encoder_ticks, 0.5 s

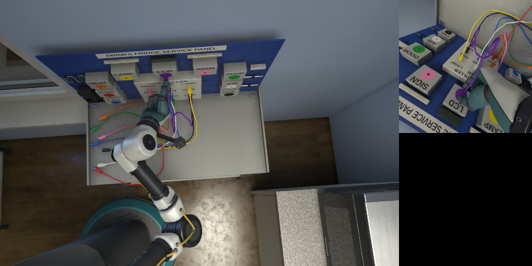R joints 11 43 117 7 -79 -142, 513 -498 333, 88 -46 8, 3 -12 -99, 10, tips 16 29 124, 15 65 126, 6 43 74, -10 41 66, -21 39 59. Torso joints 440. Base. Camera 185 -498 1270, 17 -5 -98, -30 -95 0
2173,2534,3384,2128,1144,434,10,16,29,124,15,65,126,6,43,74,-10,41,66,-21,39,59,440,0,0,2048

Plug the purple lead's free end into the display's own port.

2183,2512,3378,2108,1143,424,6,15,34,124,15,59,126,6,43,74,-10,41,66,-21,40,58,440,0,0,2048
